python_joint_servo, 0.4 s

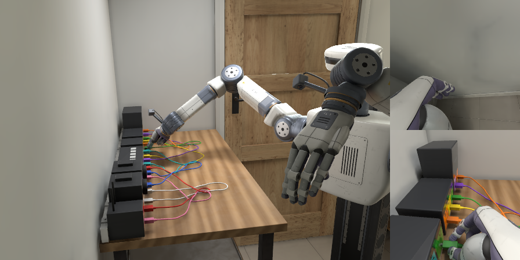R joints 4 120 -40 95 -118 59 -19, 359 -790 41, 46 -40 -79, -65 -76 0, 0, tips 11 39 124, 18 60 126, 6 45 63, -10 43 56, -22 41 50. L joints 111 35 -72 85 76 -98 47, 600 171 278, 0 0 -100, -100 0 0, 96, tips 15 12 123, 21 -106 124, 4 -106 125, -13 -107 122, -28 -104 102. Torso joints 541. Base. Camera 1104 463 551, -61 -74 -29, -77 64 -2
right.servo_j([0.074, 2.088, -0.706, 1.649, -2.067, 1.027, -0.328])
right.gripper.move(0.000)
right.move_thumb(0.011, 0.039, 0.124)
right.move_index(0.018, 0.060, 0.126)
right.move_middle(0.006, 0.045, 0.063)
right.move_ring(-0.010, 0.043, 0.056)
right.move_little(-0.022, 0.041, 0.050)
left.servo_j([1.944, 0.613, -1.252, 1.488, 1.335, -1.708, 0.824])
left.gripper.move(0.096)
left.move_thumb(0.015, 0.012, 0.123)
left.move_index(0.021, -0.106, 0.124)
left.move_middle(0.004, -0.106, 0.125)
left.move_ring(-0.013, -0.107, 0.122)
left.move_little(-0.028, -0.104, 0.102)
torso.move(0.541)
base.move(0.000, 0.000, 0.000)

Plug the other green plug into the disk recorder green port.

right.servo_j([0.072, 2.084, -0.700, 1.644, -2.070, 1.022, -0.330])
right.gripper.move(0.008)
right.move_thumb(0.012, 0.030, 0.124)
right.move_index(0.016, 0.067, 0.126)
right.move_middle(0.006, 0.044, 0.066)
right.move_ring(-0.010, 0.042, 0.058)
right.move_little(-0.022, 0.040, 0.051)
left.servo_j([1.944, 0.615, -1.251, 1.490, 1.335, -1.708, 0.825])
base.move(0.000, 0.000, 0.001)
